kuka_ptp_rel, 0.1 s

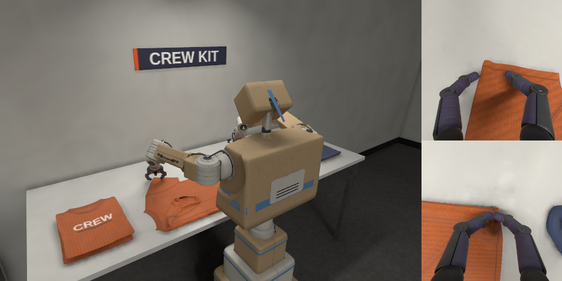R joints 105 20 -123 78 -56 4 -120, 535 -237 848, 27 0 -96, 0 -100 0, 0, tips 0 -6 146, 0 11 146. L joints 93 19 -129 50 -26 10 -152, 658 251 819, 52 -19 -83, -34 -94 0, 48, tips 0 33 146, 0 -32 147. Torso joints 455. Base. Camera -691 743 1633, 77 -51 -37, -55 -84 1

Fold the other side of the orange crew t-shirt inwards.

L: PTP_REL {A1 -0.23, A2 -0.27, A3 0.01, A4 -0.26, A5 0.06, A6 -0.06, A7 0.07}
L: GRIP(48.4)
